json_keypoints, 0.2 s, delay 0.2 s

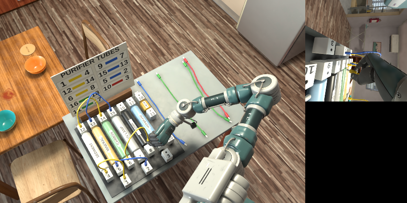R 384 -215 924, 71 33 -63, -33 94 11, 0, tips 17 37 124, 16 59 125, 7 45 62, -10 43 56, -22 41 51. Base. Camera 131 190 2092, 25 -43 -87, -87 -49 -1
{"arm": {"points": [299.6, -254.0, 999.8, 387.7, -224.4, 923.2, 381.0, -205.6, 925.4], "thumb": [17.0, 36.8, 124.4], "index": [15.8, 58.5, 125.0], "middle": [6.6, 45.3, 62.3], "ring": [-9.9, 42.7, 55.7], "little": [-21.7, 41.5, 51.1]}, "base": [0.0, 0.0, 0.000]}

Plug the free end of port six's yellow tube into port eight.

{"arm": {"points": [296.2, -252.8, 972.2, 387.1, -220.8, 899.9, 379.6, -202.3, 901.4], "thumb": [18.5, 61.9, 114.2], "index": [20.4, 34.8, 114.7], "middle": [6.5, 44.8, 62.5], "ring": [-10.0, 42.9, 55.4], "little": [-21.0, 40.9, 51.6]}}
